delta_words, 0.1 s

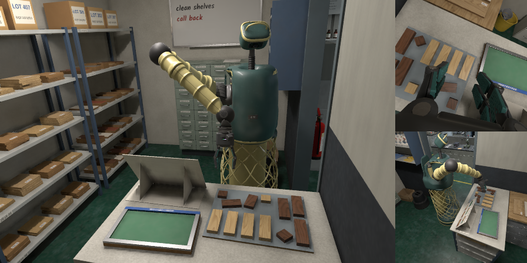R 96 582 1061, -6 91 -41, -99 0 13, 64. Base. Camera 860, -2 36 93, 100 5 0

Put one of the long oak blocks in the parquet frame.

R right 28 down 36 near 36 tipnear 1 cw 3 B500500500
